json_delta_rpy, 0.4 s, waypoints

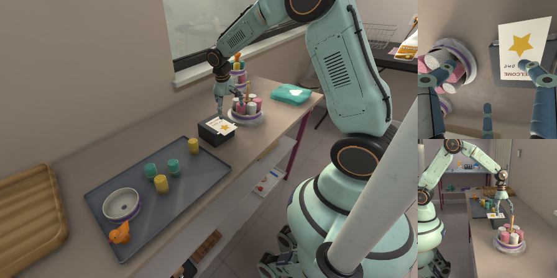R 511 -84 147, 3 -22 -98, 65 74 -15, 122, tips 0 -69 147, 59 34 147, -60 35 147. Base. Camera 9 504 595, 56 -52 -64, -71 -71 -5

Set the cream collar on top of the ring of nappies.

{"arm": {"position": {"x": -6.0, "y": 152.3, "z": -8.6}, "rotation": {"roll": 3.9, "pitch": 2.4, "yaw": 20.9}, "grip": 0.88, "thumb": {"thumb_x": 0.0, "thumb_y": -2.0, "thumb_z": 0.0}, "index": {"index_x": 1.2, "index_y": 0.7, "index_z": -0.3}, "middle": {"middle_x": -1.2, "middle_y": 0.7, "middle_z": -0.3}}}
